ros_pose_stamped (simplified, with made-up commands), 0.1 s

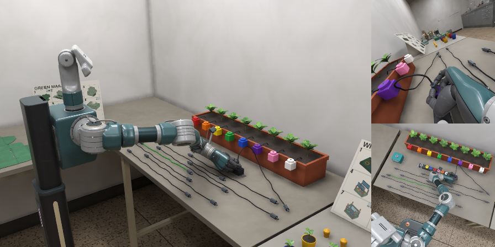R 703 -242 39, 78 -39 -49, -42 -90 4, 0, tips 22 39 102, 19 60 108, 7 45 62, -10 43 56, -22 42 51. Base. Camera -342 -1390 836, 51 78 -35, 83 -56 -4
pose: {position: {x: 0.7033, y: -0.2415, z: 0.0389}, orientation: {x: 0.843, y: -0.177, z: 0.491, w: 0.127}}
gripper: {position: 0.0000}
thumb: {thumb_x: 0.0215, thumb_y: 0.0391, thumb_z: 0.1018}
index: {index_x: 0.0186, index_y: 0.0604, index_z: 0.1078}
middle: {middle_x: 0.0066, middle_y: 0.0454, middle_z: 0.0624}
ring: {ring_x: -0.0105, ring_y: 0.0428, ring_z: 0.0559}
little: {little_x: -0.0221, little_y: 0.0416, little_z: 0.0509}
base: {forward: 0.0000, left: 0.0000, turn_left: 0.000}

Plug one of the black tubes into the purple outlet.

pose: {position: {x: 0.7011, y: -0.2386, z: 0.0320}, orientation: {x: 0.847, y: -0.176, z: 0.486, w: 0.123}}
thumb: {thumb_x: 0.0215, thumb_y: 0.0583, thumb_z: 0.0907}
index: {index_x: 0.0242, index_y: 0.0333, index_z: 0.0888}
middle: {middle_x: 0.0066, middle_y: 0.0450, middle_z: 0.0618}
ring: {ring_x: -0.0106, ring_y: 0.0428, ring_z: 0.0558}
little: {little_x: -0.0216, little_y: 0.0417, little_z: 0.0510}
